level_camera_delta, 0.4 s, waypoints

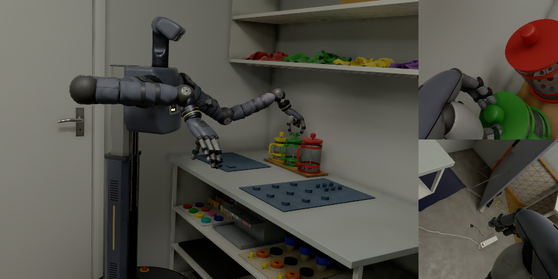R 7 325 1362, 0 100 0, 69 0 -72, 96, tips 15 -12 123, 21 106 124, 4 106 125, -13 107 122, -28 104 102. L 481 375 2311, 0 100 0, -100 0 7, 28, tips 15 -25 124, 24 -68 125, 7 -69 125, -10 -42 57, -22 -42 52. Base. Camera 565, 1 19 98, 100 -5 0

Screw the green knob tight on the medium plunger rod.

R501501499 L501500499500397500502t500501500i500499500r500501506l500502505 B500500500
